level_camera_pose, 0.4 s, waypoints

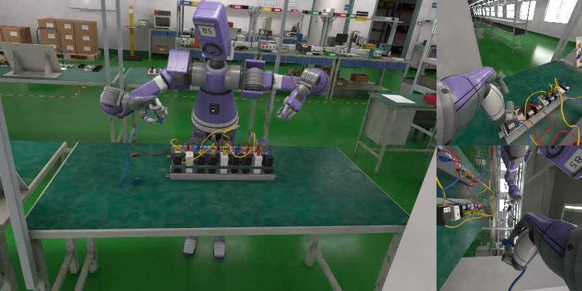R -185 419 1150, 63 41 -66, 78 -36 52, 2, tips 19 34 106, 19 57 108, 7 46 63, -10 43 56. L 272 415 1262, -56 82 8, 12 -2 99, 9, tips 17 -30 107, 18 -64 108, 6 -43 74, -10 -40 66. Base. Camera 692, 3 40 91, 100 -7 0
R454605538563541434578464552002t500500500i500500500m500500500r500500500 L568604566444582508512498599009t500500500i500500500m500500500r500500500 B500500500

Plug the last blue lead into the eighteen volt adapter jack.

R475622547576544452556494582000t500509496i502491495r500501499
